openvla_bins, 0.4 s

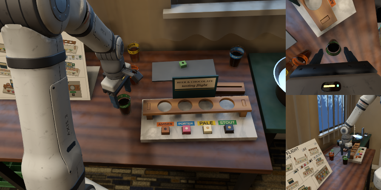R -72 6 906, 10 63 77, -47 71 -52, 70. Base. Camera 789, -10 -63 -77

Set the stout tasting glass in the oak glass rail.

129 137 140 128 128 128 106 128 128 128
